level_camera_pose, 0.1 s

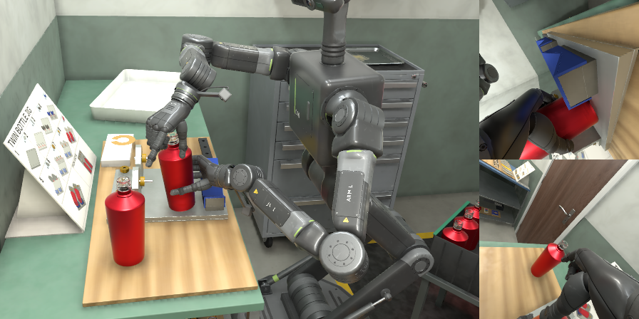R -152 541 1031, -11 98 -16, -55 -20 -81, 71, tips 17 -11 122, 15 106 124, 6 44 74, -10 40 66, -22 39 59. L -138 663 1116, -95 30 -7, 7 -3 -100, 70, tips 15 -4 125, 20 -91 128, 5 -87 126, -13 -88 122, -28 -101 104. Base. Camera 762, 2 46 89, 100 -5 0
R462635508489598484445480419071t500500500i500500500m500500500r500500500l500500500 L465666529405530493507497400070t500500500i500500500m500500500r500500500l500500500 B500500500

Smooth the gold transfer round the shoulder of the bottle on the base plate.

R461636508488598483445479419056t491505500 L466666529405530492507497400055t501450491i500525500m501523494r501506499l500501500
